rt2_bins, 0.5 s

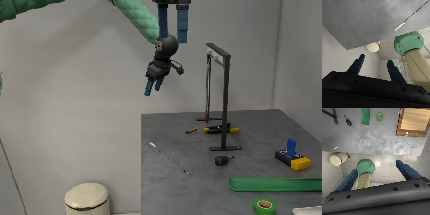R 625 -455 496, 0 0 -100, 0 -100 0, 110. L 740 65 217, -19 34 -92, -78 -62 -7, 65. Base. Camera 323 -1225 583, 32 90 -31, 94 -34 -2

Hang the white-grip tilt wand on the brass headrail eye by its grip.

0 128 129 128 128 128 128 0 113 92 61 144 149 69 105 128 128 128
